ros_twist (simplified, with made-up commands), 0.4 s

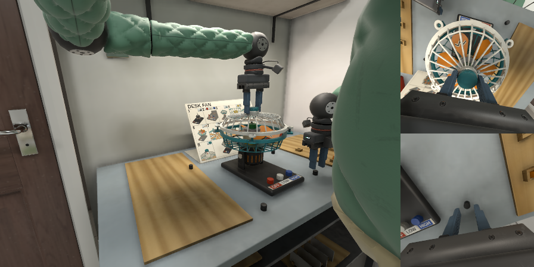R 551 -315 842, 0 0 -100, 3 -100 0, 31. L 666 -115 1040, -1 0 -100, -25 97 0, 44. Base. Camera 66 250 1139, 93 -26 -26, -28 -96 -3

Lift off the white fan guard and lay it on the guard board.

right_twist: {linear: {x: 0.024, y: 0.039, z: 0.257}, angular: {x: 0.01, y: -0.01, z: -1.12}}
right_gripper: {position: 0.031}
left_twist: {linear: {x: -0.033, y: 0.104, z: 0.130}, angular: {x: 0.01, y: 0.00, z: 0.00}}
left_gripper: {position: 0.032}
cmd_vel: {linear: {x: 0.000, y: 0.000}, angular: {z: 0.000}}
